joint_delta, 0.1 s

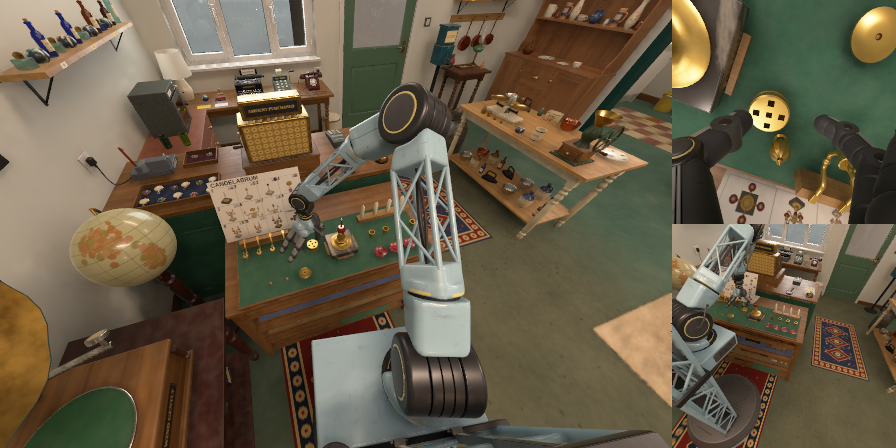R joints 9 50 40 109 -50 40 -61, 642 227 81, 0 0 -100, -55 84 0, 66, tips 0 -46 176, 30 123 159, 0 43 178, -30 125 157. Torso joints 536. Base. Head -8 49. Camera 17 193 909, 65 -9 -75, -14 -99 0

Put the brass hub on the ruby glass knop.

R504516499488488502468501t500500500i500503497m500500500r500500500 B500500500 E499500
